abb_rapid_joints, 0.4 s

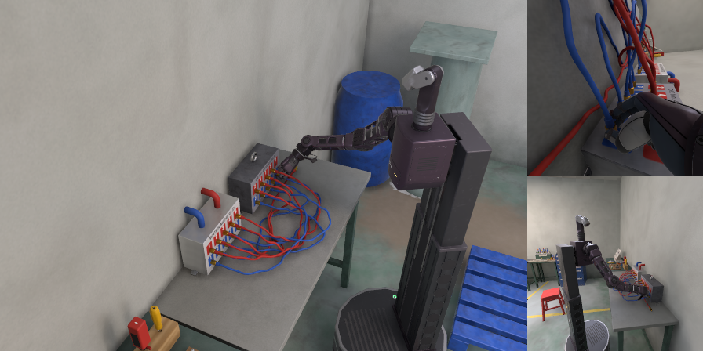R joints 6 41 8 55 94 -49 -133, 462 -464 48, 57 -31 -76, 46 89 -1, 10, tips 14 31 102, 23 53 106, 6 55 107, -8 36 47, -19 35 43. Torso joints 816. Base. Camera 683 1366 1508, -6 -78 -62, -99 10 -3
MoveAbsJ [5.8,41.1,8.0,55.3,94.1,-49.0,-132.6], vmax, fine, tool0;
g_MoveTo 9.6;
Set_thumb [14.2,31.4,102.3];
Set_index [23.2,52.7,106.1];
Set_middle [6.0,54.6,106.7];
Set_ring [-8.4,36.5,46.9];
Set_little [-18.6,34.7,42.6];
Set_torso [816.1];
Set_base [0.0,0.0,0.0];

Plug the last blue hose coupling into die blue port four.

MoveAbsJ [9.3,41.2,8.1,50.8,94.3,-48.9,-135.3], vmax, fine, tool0;
g_MoveTo 0.0;
Set_thumb [21.3,71.8,71.1];
Set_index [14.9,22.6,90.2];
Set_middle [3.0,23.6,87.2];
Set_ring [-8.4,36.1,47.4];
Set_little [-17.5,33.9,43.2];
